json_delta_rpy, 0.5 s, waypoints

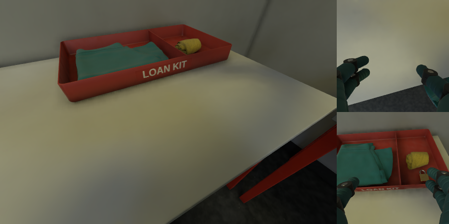R 434 -359 1033, 75 -16 -64, -22 -98 0, 112, tips 0 -66 146, 12 63 146, -12 64 147. L 425 219 987, 15 -10 -98, -52 -85 1, 78, tips 0 48 146, 12 -47 147, -12 -47 147. Base. Head -40 45. Camera 170 -52 1046, 54 -46 -71, -64 -77 0

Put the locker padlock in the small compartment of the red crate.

{"done": true}
